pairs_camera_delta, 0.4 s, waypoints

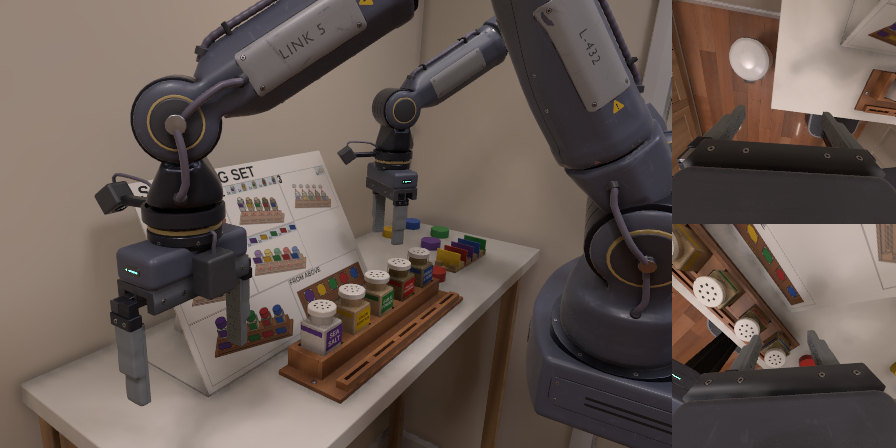R 95 14 955, -4 96 29, -37 -28 88, 66. L -136 126 488, -3 96 29, 54 -23 81, 110. Base. Camera 427, 3 -96 -29

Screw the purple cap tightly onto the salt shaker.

R: position x=+44 y=-15 z=+92 rotation rx=+0.6 ry=-18.3 rz=-5.7 | L: position x=+1 y=-1 z=+0 rotation rx=+0.0 ry=+0.0 rz=+0.1 | base forward=+0 left=+0 turn_left=+0.0
